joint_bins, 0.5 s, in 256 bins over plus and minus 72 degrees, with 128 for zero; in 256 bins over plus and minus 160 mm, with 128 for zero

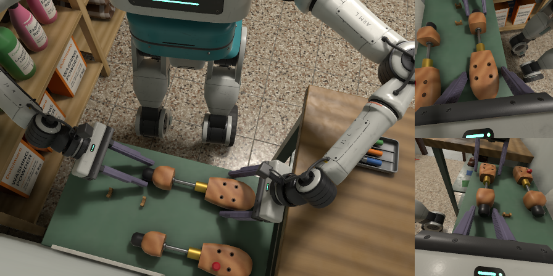R joints 73 54 -97 106 -57 30 -61, 448 -49 25, 11 81 -57, 99 -14 0, 46. L joints 87 53 -103 89 -56 61 -75, 477 172 22, -8 -58 -81, -99 13 0, 94. Torso joints 303. Base. Camera 689 103 907, -37 0 -93, -10 99 4

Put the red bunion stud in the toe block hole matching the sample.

149 130 124 128 123 157 130 80 136 133 133 120 133 146 124 187 129 128 128 128
